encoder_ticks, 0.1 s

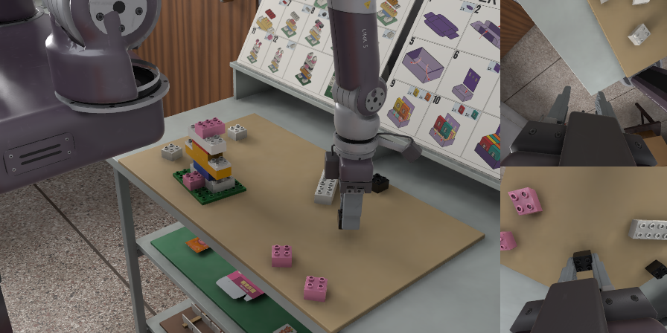R joints 8 53 36 80 -1 11 -145, 434 -240 53, 0 -1 -100, 66 75 0, 31. L joints 32 15 72 72 0 20 -78, 340 363 132, 0 0 -100, -71 -70 0, 48. Torso joints 829. Base. Camera -222 -811 639, 53 68 -50, 79 -62 -1
2135,2654,2453,2953,2032,2176,397,31,2412,2223,2868,2872,2049,2275,1163,48,829,0,0,2048

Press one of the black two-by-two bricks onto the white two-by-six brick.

2063,2587,2475,3019,2049,2161,567,21,2412,2223,2868,2872,2050,2275,1162,48,829,0,0,2048
